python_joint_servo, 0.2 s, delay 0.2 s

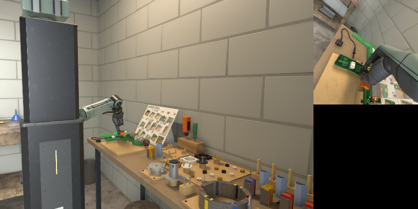R joints 83 7 100 30 -80 -64, 242 -487 97, -4 -18 -98, 94 -35 3, 10, tips 20 34 148, 22 74 150, 8 54 76, -14 52 68. Torso joints 809. Base. Camera -1209 154 431, 83 -56 -9, -56 -83 1
arm.servo_j([1.457, 0.120, 1.750, 0.522, -1.401, -1.123])
arm.gripper.move(0.010)
arm.move_thumb(0.020, 0.034, 0.148)
arm.move_index(0.022, 0.074, 0.150)
arm.move_middle(0.008, 0.054, 0.076)
arm.move_ring(-0.014, 0.052, 0.068)
torso.move(0.809)
base.move(0.000, 0.000, 0.000)

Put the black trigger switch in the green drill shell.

arm.servo_j([1.458, 0.204, 1.618, 0.629, -1.509, -1.366])
arm.gripper.move(0.000)
arm.move_thumb(0.022, 0.053, 0.143)
arm.move_index(0.024, 0.057, 0.144)
arm.move_middle(0.008, 0.053, 0.077)
arm.move_ring(-0.014, 0.051, 0.068)
